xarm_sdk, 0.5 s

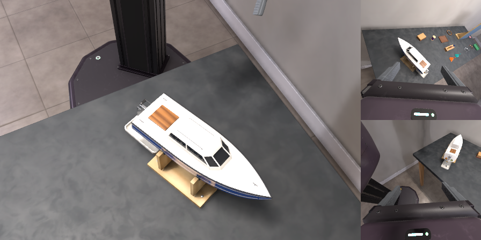R 316 -42 260, -9 74 -67, 99 16 5, 110. L 393 385 318, 73 -4 -68, 25 -92 31, 110. Camera 915 474 781, -51 -16 -85, -31 95 1
right.set_servo_cartesian([315.6, -41.8, 259.7, 176.1, -48.2, 102.2])
right.set_gripper_position(850)
left.set_servo_cartesian([393.3, 385.4, 318.4, 155.3, -41.6, 32.0])
left.set_gripper_position(850)

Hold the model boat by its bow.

right.set_servo_cartesian([326.7, -19.4, 249.1, 183.2, -51.7, 91.5])
right.set_gripper_position(734)
left.set_servo_cartesian([410.1, 395.8, 309.0, 154.0, -39.9, 37.0])
left.set_gripper_position(827)
